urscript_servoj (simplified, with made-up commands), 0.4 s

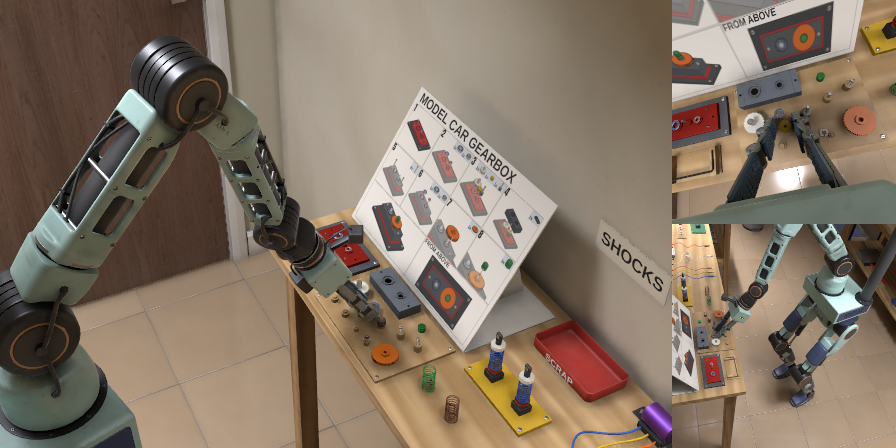R joints 10 37 12 123 48 -18 141, 571 -37 27, 52 -13 -84, -24 -97 0, 29. Torso joints 361. Base. Camera -190 -873 1104, 50 60 -62, 76 -65 -1
servoj([0.1788, 0.6463, 0.2020, 2.1498, 0.8325, -0.3056, 2.4621])
rq_move(201)
set_torso([0.361])
set_base([0.000, 0.000, 0.0000])

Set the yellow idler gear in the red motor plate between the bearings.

servoj([0.1836, 0.6520, 0.2076, 2.1492, 0.8259, -0.3113, 2.4659])
rq_move(230)
